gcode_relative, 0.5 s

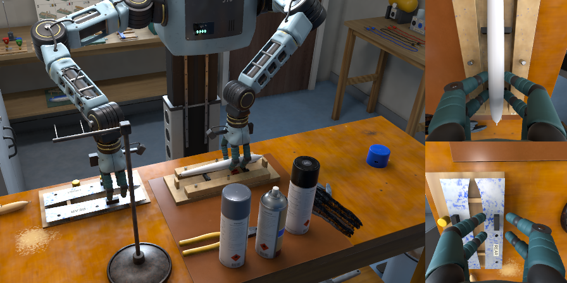R 427 -412 65, -1 -1 -100, 100 1 -1, 32, tips 19 -24 132, 19 24 132, -19 24 131, -19 -24 131. L 424 -55 66, -1 0 -100, -100 1 1, 20, tips 19 18 131, 19 -18 131, -19 -18 131, -19 19 131. Base. Camera 1375 -523 824, -77 32 -55, 37 93 2

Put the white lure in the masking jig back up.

T1 G91 G1 X0.0 Y0.0 Z0.0 A0.0 B0.0 C0.0 S21.9
T1 M100 (thumb) 0.0 -0.1 -0.1
T1 M100 (index) 0.0 0.3 -0.1
T1 M100 (middle) 0.0 0.5 -0.1
T1 M100 (ring) 0.0 0.7 -0.1
T2 G91 G1 X-1.9 Y-1.2 Z-11.1 A0.0 B0.0 C0.0 S4.8
